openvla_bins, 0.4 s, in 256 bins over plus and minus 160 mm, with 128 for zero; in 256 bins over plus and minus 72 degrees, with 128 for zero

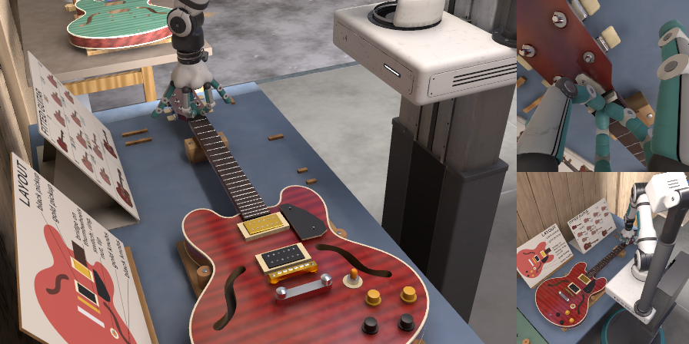R -163 -152 1522, 3 82 57, 36 52 -78, 4, tips 0 -10 133, 98 -32 141, 6 8 134, -7 8 134, -100 -32 140. Base. Camera 802, -3 -83 -56

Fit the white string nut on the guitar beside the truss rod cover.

128 128 128 128 128 128 8 128 125 129 128 128 128 130 131 130 126 131 130 131 129 131 128 128 128
